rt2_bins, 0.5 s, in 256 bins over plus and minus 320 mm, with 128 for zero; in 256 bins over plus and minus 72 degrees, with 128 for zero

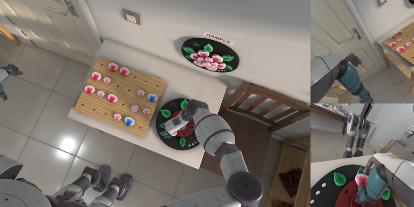R 483 -303 38, -7 -5 -100, -64 76 1, 27, tips 24 25 133, 25 91 135, 9 55 79. L 379 521 235, 1 0 -100, -100 0 -1, 119, tips 22 14 152, 30 -130 154, 6 -130 154. Base. Camera 288 -267 1412, 21 8 -97, 36 -93 0

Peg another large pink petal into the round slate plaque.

0 130 145 137 128 127 107 192 128 128 128 128 128 128 128 128 133 128 128 128 128 128 128 0 128 128 128 128 128 128 128 128 128 128 128 128
